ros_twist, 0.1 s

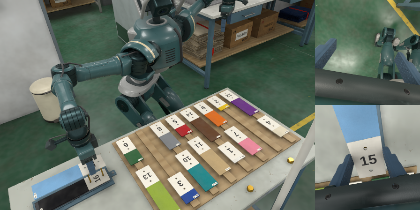R 129 -684 906, -1 -1 -100, -87 50 1, 55. L 273 359 1014, 0 1 -100, 1 -100 -1, 110. Base. Camera 609 -1002 1570, -40 66 -63, 88 48 -6

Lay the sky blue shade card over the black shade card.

right_twist: {linear: {x: 0.000, y: 0.000, z: -0.024}, angular: {x: 0.00, y: 0.00, z: 0.00}}
right_gripper: {position: 0.045}
left_twist: {linear: {x: 0.000, y: 0.000, z: 0.000}, angular: {x: 0.00, y: 0.00, z: 0.00}}
left_gripper: {position: 0.110}
cmd_vel: {linear: {x: 0.000, y: 0.000}, angular: {z: 0.00}}
